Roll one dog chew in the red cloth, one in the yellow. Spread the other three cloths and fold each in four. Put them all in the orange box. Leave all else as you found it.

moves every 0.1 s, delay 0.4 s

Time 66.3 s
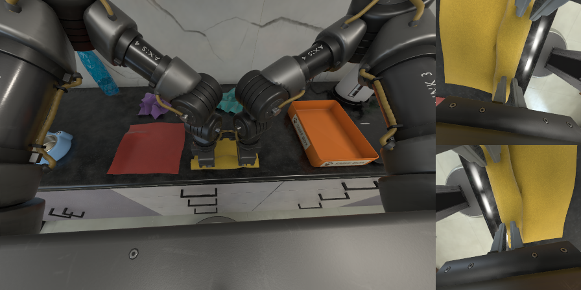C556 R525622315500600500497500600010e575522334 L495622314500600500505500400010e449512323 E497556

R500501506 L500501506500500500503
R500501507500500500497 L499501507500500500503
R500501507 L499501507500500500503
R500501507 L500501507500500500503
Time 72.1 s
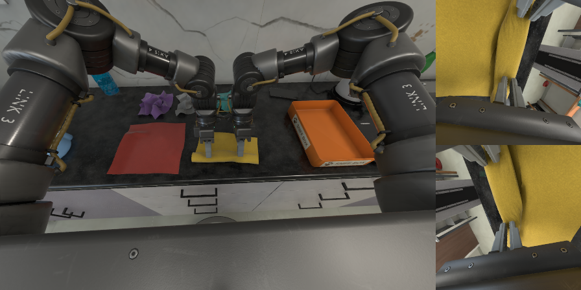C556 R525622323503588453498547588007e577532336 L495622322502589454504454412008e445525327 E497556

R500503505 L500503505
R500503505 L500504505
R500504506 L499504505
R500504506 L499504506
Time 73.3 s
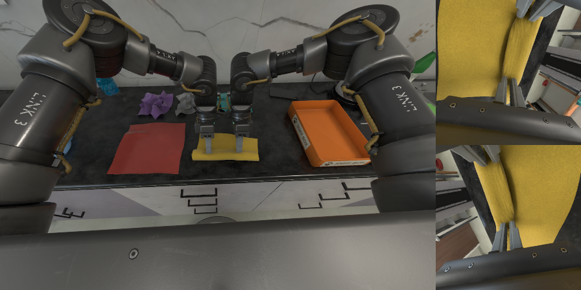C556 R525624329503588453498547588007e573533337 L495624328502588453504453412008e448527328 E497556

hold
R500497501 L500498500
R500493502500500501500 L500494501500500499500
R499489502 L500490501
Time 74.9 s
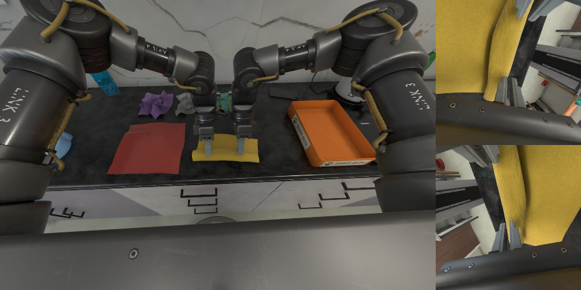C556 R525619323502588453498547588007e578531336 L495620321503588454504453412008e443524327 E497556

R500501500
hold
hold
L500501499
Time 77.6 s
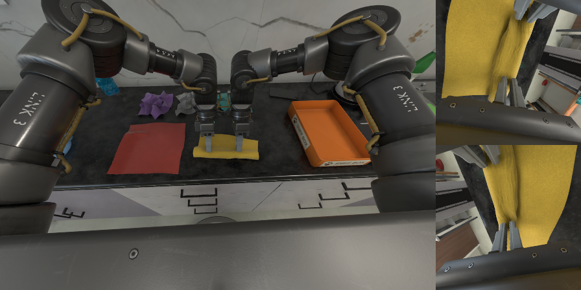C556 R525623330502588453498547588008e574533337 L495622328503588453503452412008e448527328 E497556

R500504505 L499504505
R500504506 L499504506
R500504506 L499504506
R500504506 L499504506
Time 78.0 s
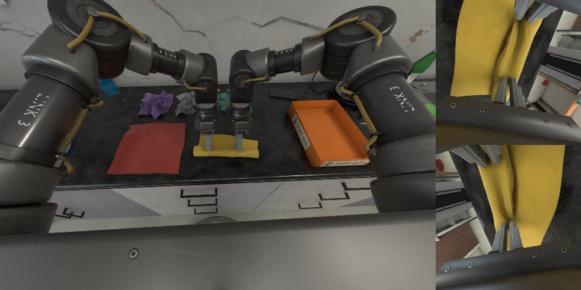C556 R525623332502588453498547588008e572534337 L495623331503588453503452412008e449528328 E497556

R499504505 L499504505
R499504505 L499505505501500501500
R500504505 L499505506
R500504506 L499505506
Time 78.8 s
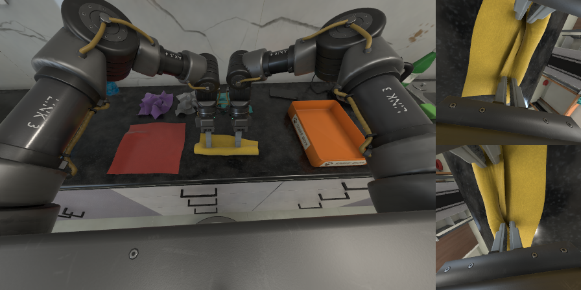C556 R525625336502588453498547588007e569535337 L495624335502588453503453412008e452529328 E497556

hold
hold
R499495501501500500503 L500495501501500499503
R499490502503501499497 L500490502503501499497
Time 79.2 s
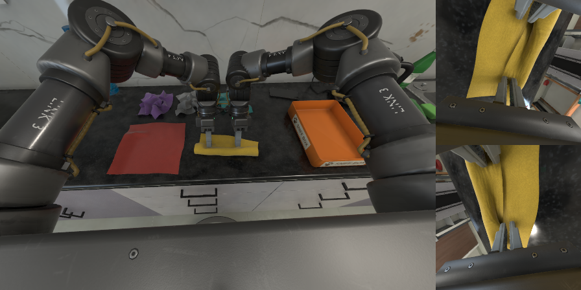C556 R525626337502588453498547588007e569535337 L495625336502588453503453412008e453530328 E497556

R499485502505502499500 L500485503505501499500
R500483502505502499500 L500485502505502499497
R500484502505502499500 L500486501505502499497
R500487501506502499500 L500488501506502499500
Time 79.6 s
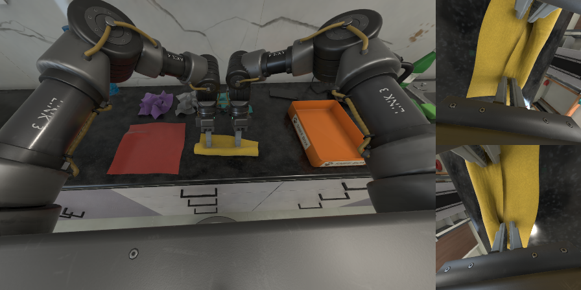C556 R524625337502589454498546589007e569533336 L495624336502589454503454411010e452528327 E497556

R500491496507503499500 L500491498507502500497
R501493491508503500500 L500493494508503500500
R502496484509503500500 L502495489509504499500
R502496480510502500500 L502496486510504499500
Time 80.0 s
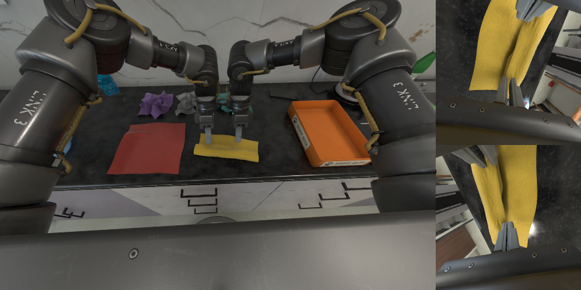C556 R524619338502592460501540592000e572529336 L495619337502592460500460408005e449523326 E497556

R502497479509502500500 L502497486509503499500
R501497482507502500500 L501497489507503500500
R501499489 L501499493504502500500
L501500497502501500500
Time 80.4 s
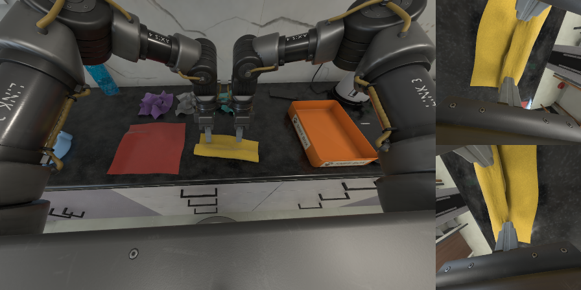C556 R525616334502596471505529596000e579526335 L495616334502596471496471404000e445518325 E497556

R500500500500500500500 L500500500
hold
hold
R499500498503501503509 L500498500502499497509
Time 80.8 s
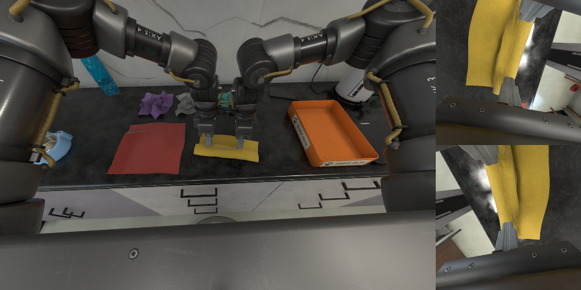C556 R525616328501598479507521598000e582526334 L496616331501598479492479402000e443516325 E497556

R498500498506501507520 L500495502505497495520
R496500497508502510500 L499493503507495492500
R495499496509502511531e525502495 L499492503508495491532e473495498
R495499496509503512500e525503495 L499491503508495490500e472494496
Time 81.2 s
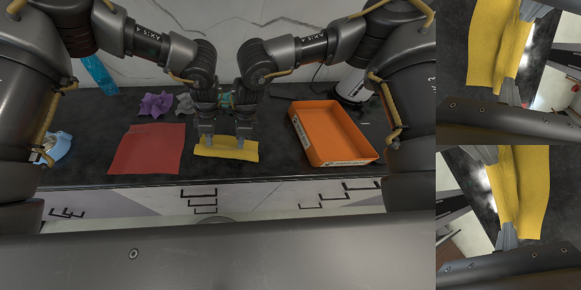C556 R525615328501598479507521598000e582526334 L496615331501598479493479402000e443516324 E497556

R495499496510502513512 L499490504508495490514
R495499496510502514500 L499490504509495489500
R495499496509502513504 L499490503509495489507
R496499497507502512500 L499490502510496489500
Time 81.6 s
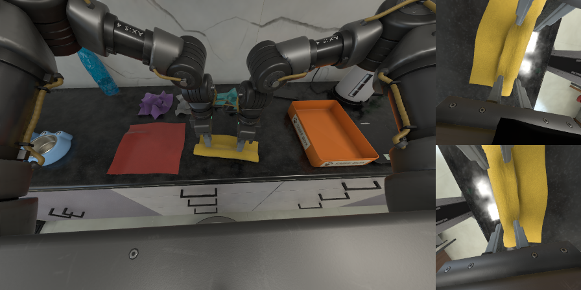C556 R524616327488599490508511599032e591527332 L496613332513599489497489401032e432514323 E497556

R497500498506501511500 L499489502510497490504
R499501498505501510500 L499488501512499490500
R500502499503500509500 L500487500513500491503
R500503499503500508500 L500486499515501491500
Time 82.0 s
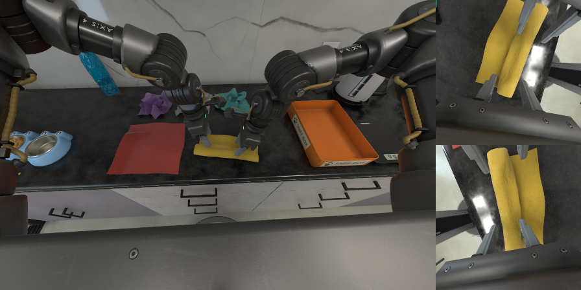C556 R522615325471596503510500600046e601531330 L495609333527596502503501400050e421513322 E497556

R500504499503499508500 L499484499517502492503
R500506499503499508500 L499483499518503492500
R500506499502499507500 L499483499519504493500
R500506499502500506500 L500485499518504494500e489501496
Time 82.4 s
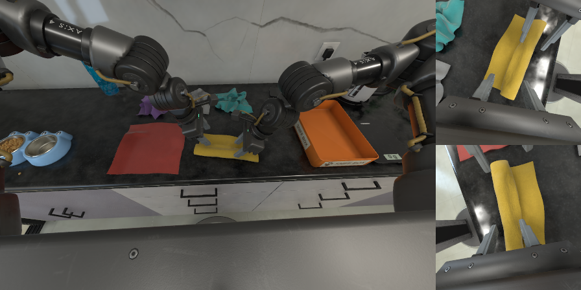C556 R521616325458590509511495599046e609537328 L495604333539590518505517402057e412513319 E497556

R500506499502500506497 L500485499517503495504
R500505500502500505500 L499487499515503495500
R501504500501500504500 L500490499511502496500
L500495499507501498500
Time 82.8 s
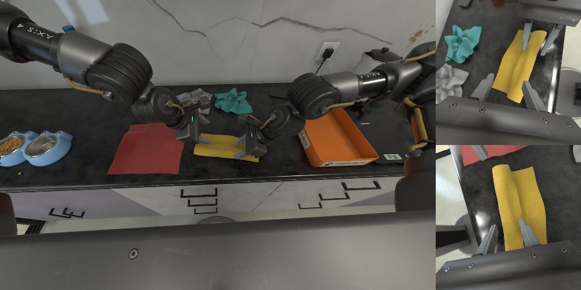C556 R521618325450586512510493599046e616544325 L495598333549579537504540409060e406513317 E497556

L500498500
hold
hold
hold
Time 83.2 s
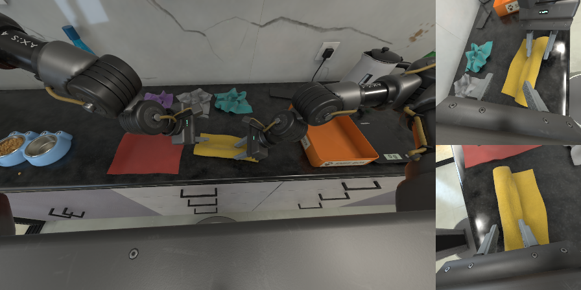C556 R521619325444582513511491599043e620549323 L494593333555568549504556417064e404515317 E497556

hold
R498503500
R495506501499500498500
R493508501498500497500
R493509502497500497500
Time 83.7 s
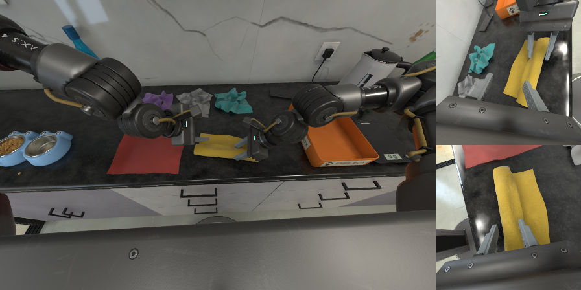C556 R521620325444582513511491599043e620549322 L495593333555567550504557418064e404515317 E497556

R493510501497500497500
R494510501498500496500
R494508501498500497500
R495506501498500498500
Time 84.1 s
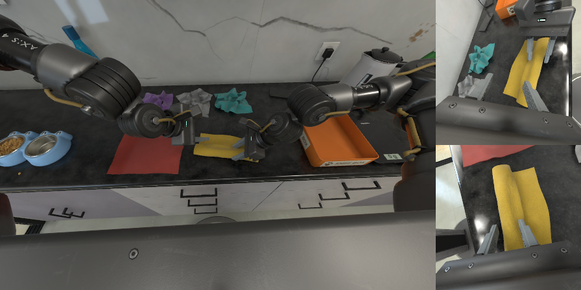C556 R519622325446584512511493599043e616550325 L495593333555567550504557418064e404515317 E497556

R497504501
hold
hold
hold
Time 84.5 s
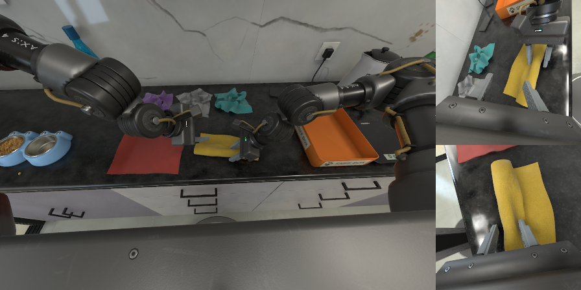C556 R517626326450586509511496599043e611550328 L495593333555567550504557418064e404515317 E497556

R500500499500500499496
hold
hold
hold
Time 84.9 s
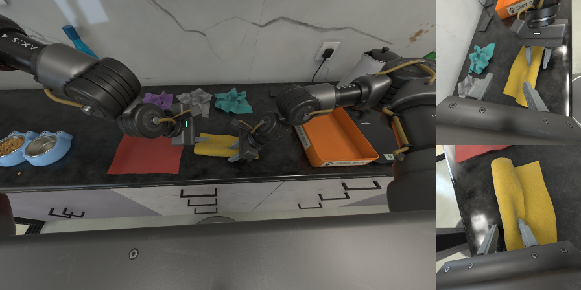C556 R517626326450586509511496599043e611551328 L495593333555567550504557418064e404515317 E497556

R500500500500500500496
hold
R500500500500500500496
hold
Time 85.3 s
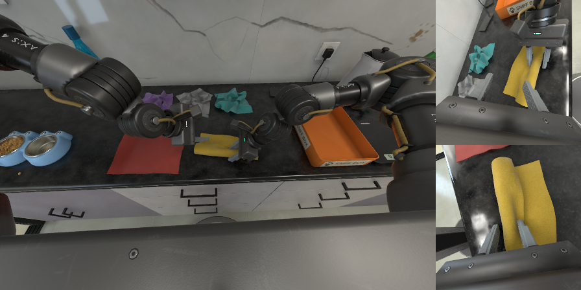C556 R517626326451587509511496599039e610550328 L495593333555567550504557418064e404515317 E497556

R500500500500500501496
hold
R500500500500500500496
hold
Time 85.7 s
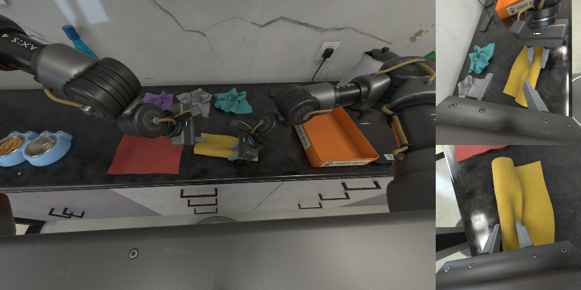C556 R517626326451587509511496599031e610550328 L495593333555567550504557418064e404515317 E497556

R500500500500500500496
R500501500500500500500
hold
hold
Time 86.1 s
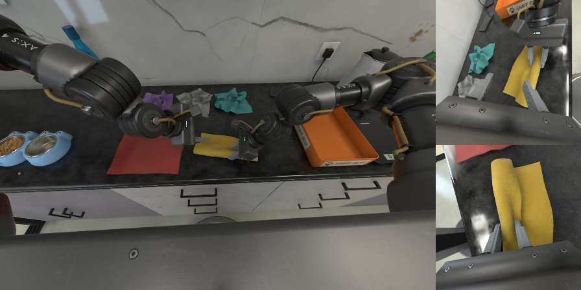C556 R517626326450586509510496599027e610550328 L495593333555567550504557418064e404515317 E497556

hold
hold
R500500500496499500500e500495500
R501499500492499500500
R501499501488499501500
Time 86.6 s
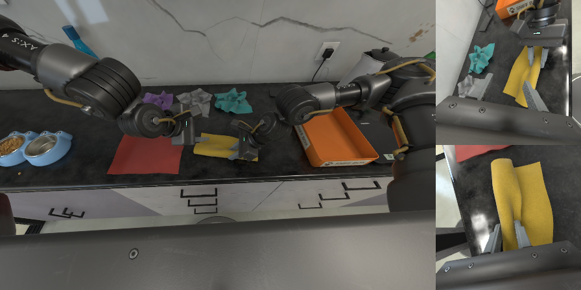C556 R517626326450586509511496599027e611550328 L495593333555567550504557418064e404515317 E497556

R500499501487499501500
R500498502485499501505
R499497502484498501500
R499497502483498502500
R499497502483498502500
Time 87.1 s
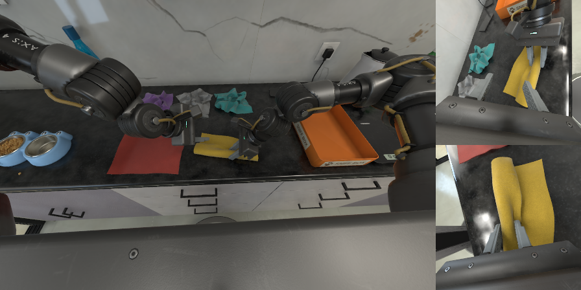C556 R517626326450586498509507599027e612549328 L495593333555567550504557418064e404515317 E497556

R500497502482499501500
R500497502481498501500
R500497502481498501500
R500497503481498501500
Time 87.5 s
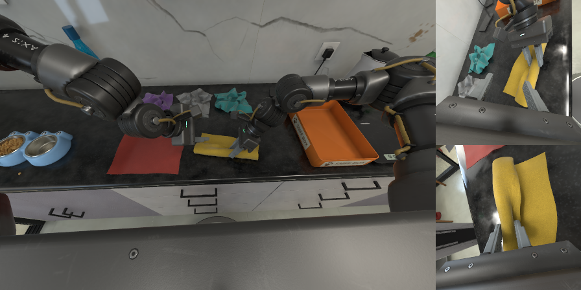C556 R517625327449583479507529596027e611551328 L495593333555567550504557418064e404515317 E497556

R500497503481498501500
R500497502482498501500
R499497502483499501500
R499497502484499500500
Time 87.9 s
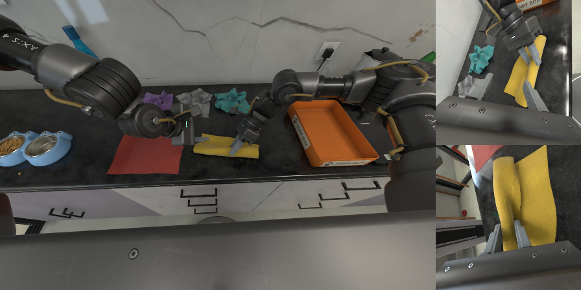C556 R517624328448574457504552585027e606553330 L495593333555567550504557418064e404515317 E497556

R500497502485499500500
R500497501486498500500
R500498501487498500500
R500498501489499500500
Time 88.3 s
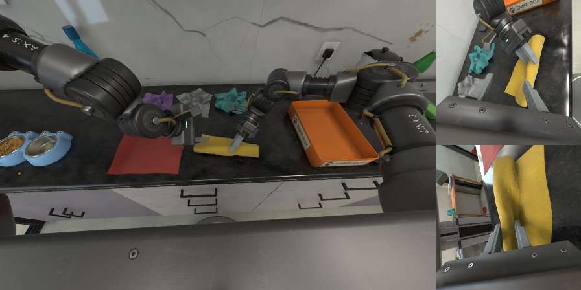C556 R517623329449561440502571570027e600555332 L495593333555567550504557418064e404515317 E497556

hold
R500499500498500500500
hold
hold
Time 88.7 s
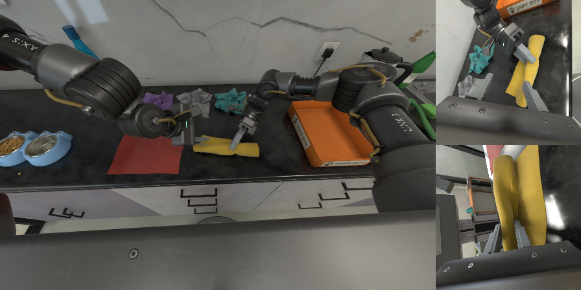C556 R517622329450549428500583556027e592557335 L495593333555567550504557418064e404515317 E497556

R500500500
L500503499499500500497
L500509497498500501500
L501516495496500502500
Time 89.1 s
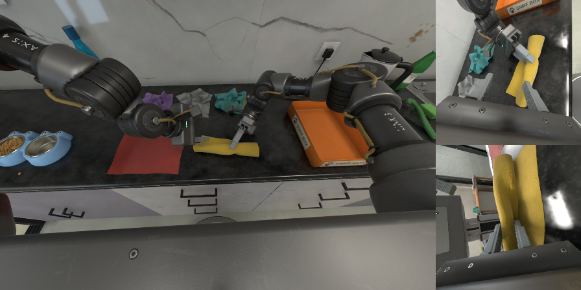C556 R517621329450546427500585553027e591557335 L495593333555567550504557418064e404515317 E497556

L501521494495500502496
L501523493495500502497
L500524493495501503500
L500525493495501503497
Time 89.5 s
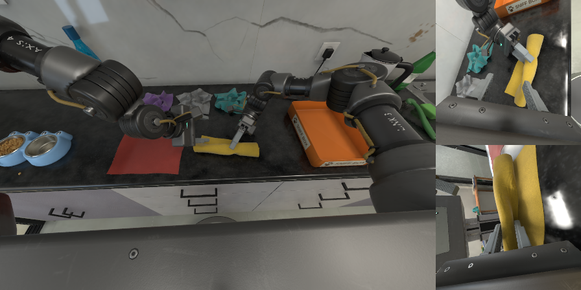C556 R517621330450546427500585553027e591557335 L495596332554569548504555417061e405516318 E497556

L501525493494500503500e506513507
L501522495495500502500e507513506
L501520496496500502500e504513505
L502517498497500501500e503515505
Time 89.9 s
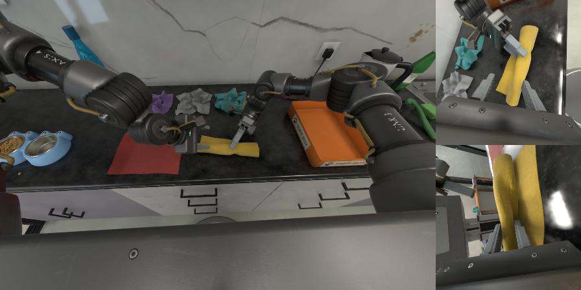C556 R517621330450546427500585553027e591557335 L495606329552574543501549413055e407523321 E497556

L503515500498500500500e501515504
L505513503498500500497
L506514505498500500497
L508512506
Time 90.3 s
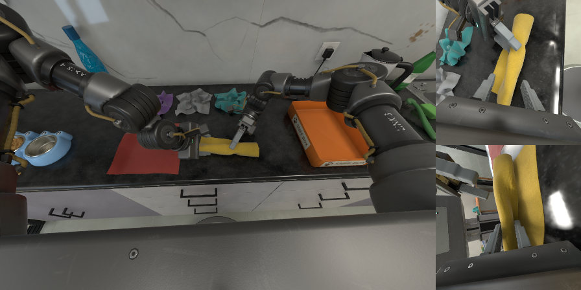C556 R517621329450546427500585553027e591557335 L495614328550578538500544410055e409528323 E497556

L509511506499500500500
L509509506
L507507505499500500500
L504505504
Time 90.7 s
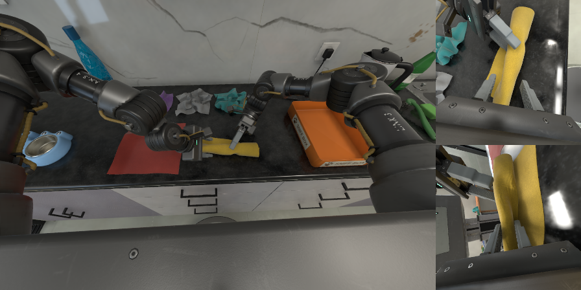C556 R517622329450546427500585553027e591557335 L498619329550579536500542409052e410534325 E497556

hold
L501501500
hold
hold
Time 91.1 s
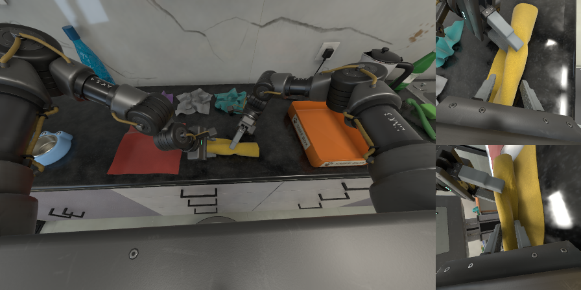C556 R517621329450546427500585553027e591557335 L501622331550579535500541409052e413537326 E497556

L500500500500500500496
hold
hold
L499499500500500500496
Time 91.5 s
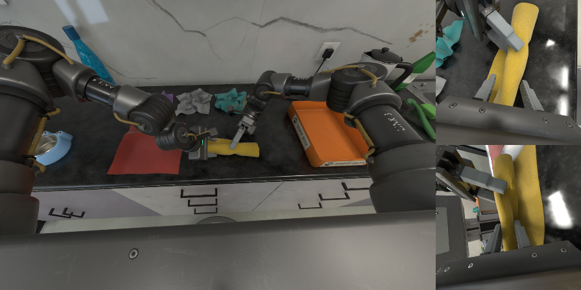C556 R517621330450546427500585553027e591557335 L501623332550579535500541409052e413537326 E497556

hold
hold
hold
L500500499500500500496
